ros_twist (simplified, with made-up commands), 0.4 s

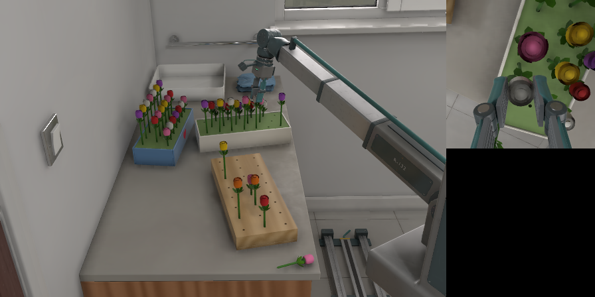R 914 74 204, 2 23 -97, 100 0 2, 25. Base. Camera -567 1048 983, 76 -42 -49, -50 -87 -3

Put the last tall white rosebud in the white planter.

twist: {linear: {x: 0.000, y: 0.000, z: 0.000}, angular: {x: 0.00, y: 0.00, z: -0.02}}
gripper: {position: 0.040}
cmd_vel: {linear: {x: 0.000, y: 0.000}, angular: {z: 0.000}}
